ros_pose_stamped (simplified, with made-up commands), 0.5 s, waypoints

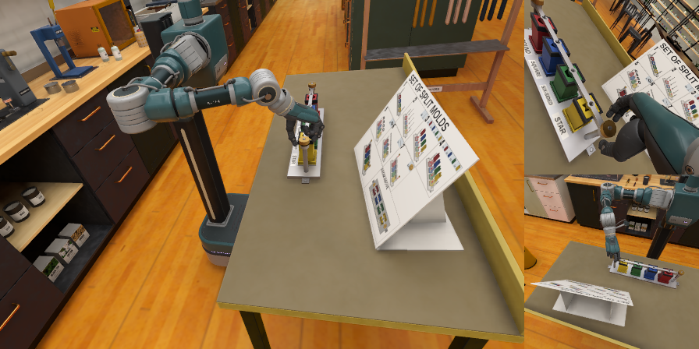R 466 -325 987, -1 0 -100, 83 55 -1, 41, tips 15 18 124, 24 75 125, 6 75 125, -10 40 66, -21 39 59. Base. Camera 592 -1074 1481, -27 73 -62, 96 23 -14
pose: {position: {x: 0.4662, y: -0.3245, z: 0.9873}, orientation: {x: -0.472, y: -0.882, z: 0.003, w: 0.003}}
gripper: {position: 0.0415}
thumb: {thumb_x: 0.0153, thumb_y: 0.0185, thumb_z: 0.1243}
index: {index_x: 0.0241, index_y: 0.0752, index_z: 0.1255}
middle: {middle_x: 0.0060, middle_y: 0.0747, middle_z: 0.1250}
ring: {ring_x: -0.0102, ring_y: 0.0399, ring_z: 0.0665}
little: {little_x: -0.0212, little_y: 0.0395, little_z: 0.0592}
base: {forward: 0.0000, left: 0.0000, turn_left: 0.000}

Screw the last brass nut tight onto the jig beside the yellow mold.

pose: {position: {x: 0.4668, y: -0.3247, z: 0.9877}, orientation: {x: 0.012, y: -1.000, z: 0.003, w: 0.002}}
thumb: {thumb_x: 0.0154, thumb_y: 0.0184, thumb_z: 0.1243}
ring: {ring_x: -0.0103, ring_y: 0.0398, ring_z: 0.0664}
little: {little_x: -0.0215, little_y: 0.0396, little_z: 0.0588}
base: {forward: 0.0000, left: -0.0001, turn_left: 0.000}
